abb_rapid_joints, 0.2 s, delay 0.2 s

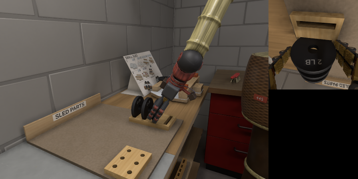R joints 0 28 58 65 -66 32 104, 654 -136 64, 20 -49 -85, 74 64 -20, 109. Torso joints 427. Base. Camera 987 504 390, -32 -90 -29, -94 34 -3
MoveAbsJ [0.3,27.9,58.4,65.5,-65.5,32.3,104.0], vmax, fine, tool0;
g_MoveTo 109.0;
Set_torso [426.9];
Set_base [0.0,0.0,0.0];

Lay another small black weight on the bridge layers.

MoveAbsJ [0.5,24.8,57.8,68.2,-64.4,32.4,102.0], vmax, fine, tool0;
g_MoveTo 99.4;
Set_base [-0.1,0.0,0.0];
